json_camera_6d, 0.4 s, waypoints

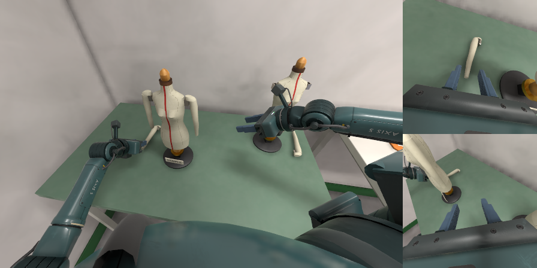R 149 -34 543, -63 5 78, 63 -55 55, 52. L -275 37 697, 14 -9 99, 99 11 -13, 40. Base. Head -21 45. Camera 1300, 0 -71 -71
{"right": {"position": [0.149, -0.034, 0.543], "rotation": [-0.454, -0.835, -0.311, 0.632, -0.548, 0.549], "gripper": 0.052}, "left": {"position": [-0.275, 0.037, 0.697], "rotation": [0.093, -0.990, -0.102, 0.986, 0.105, -0.126], "gripper": 0.040}, "base": [0.000, 0.000, 0.000], "head": [-0.366, 0.784]}

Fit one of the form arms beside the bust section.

{"right": {"position": [0.149, -0.034, 0.543], "rotation": [-0.453, -0.835, -0.311, 0.632, -0.547, 0.549], "gripper": 0.052}, "left": {"position": [-0.271, 0.048, 0.752], "rotation": [0.100, -0.990, -0.102, 0.986, 0.112, -0.121], "gripper": 0.040}, "base": [0.000, 0.000, 0.000], "head": [-0.365, 0.784]}
